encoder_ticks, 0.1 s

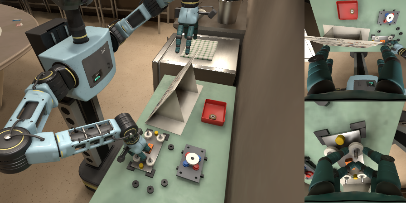R joints 99 71 -112 124 90 -66 -118, 393 -221 40, 4 21 -98, -99 17 0, 28, tips 19 -21 131, 19 24 131, -19 7 126, -19 -6 126. L joints 126 14 -91 57 -63 115 -42, 491 88 402, 0 0 -100, 0 -100 0, 112, tips 19 66 131, 19 -66 131, -19 -66 131, -19 66 131. Torso joints 654. Base. Camera 640 -609 729, -30 68 -67, 93 37 -5
3173,2854,768,3463,3072,1298,702,28,19,-21,131,19,24,131,-19,7,126,-19,-6,126,3485,2205,1012,2691,1329,3356,1575,112,19,66,131,19,-66,131,-19,-66,131,-19,66,131,654,0,0,2048

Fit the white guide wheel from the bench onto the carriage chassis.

3174,2854,770,3463,3074,1296,701,15,19,-22,131,19,25,131,-19,8,126,-19,-7,126,3484,2205,1012,2691,1329,3356,1575,112,19,66,131,19,-66,131,-19,-66,131,-19,66,131,654,0,0,2048
